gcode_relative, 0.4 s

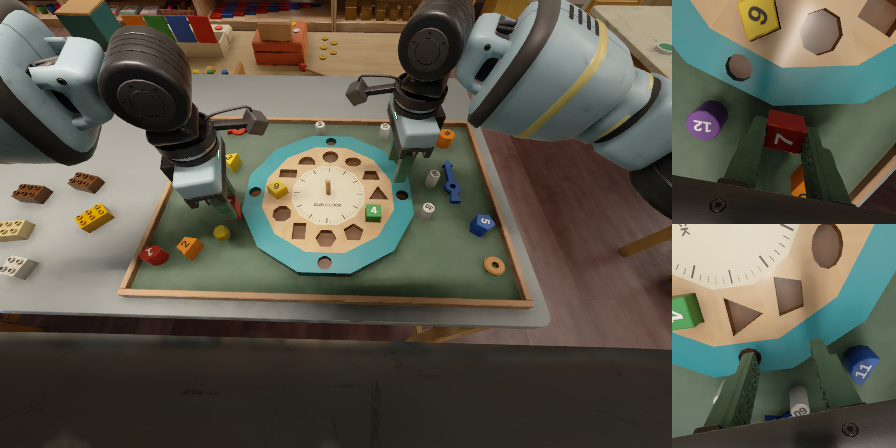R 544 -102 69, 0 0 -100, 100 9 0, 44. L 452 187 68, 0 0 -100, -97 -26 0, 30. Base. Head 1 60. Camera 214 2 422, 50 1 -87, 2 -100 0

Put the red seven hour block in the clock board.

T1 G91 G1 X91.3 Y-46.1 Z-1.0 A-0.5 B0.0 C5.6 S43.8
T2 G91 G1 X-17.6 Y-80.2 Z0.0 A-0.1 B-0.1 C-10.0 S23.8
